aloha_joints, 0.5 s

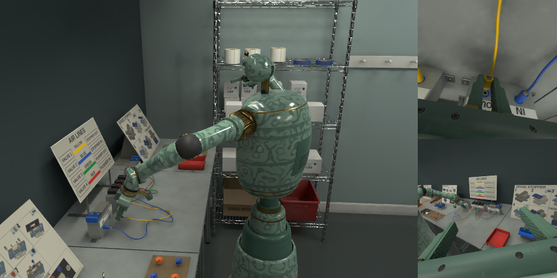R joints 18 66 29 115 -71 86 -60, 382 -312 457, 37 91 -17, 93 -37 1, 110. L joints 34 94 -63 91 85 -41 52, 380 639 42, 35 20 -91, -52 86 -1, 13. Torso joints 362. Base. Camera -652 1444 834, 55 -77 -34, -81 -58 0
[0.591, 1.640, -1.094, 1.587, 1.490, -0.711, 0.910, 0.12, 0.314, 1.145, 0.514, 2.002, -1.231, 1.505, -1.040, 1.00, 0.362, 0.000, 0.000, 0.000]

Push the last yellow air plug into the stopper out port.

[0.630, 1.545, -1.042, 1.440, 1.560, -0.791, 0.792, 0.00, 0.322, 1.150, 0.499, 2.000, -1.228, 1.497, -1.039, 1.00, 0.362, 0.000, 0.000, 0.001]
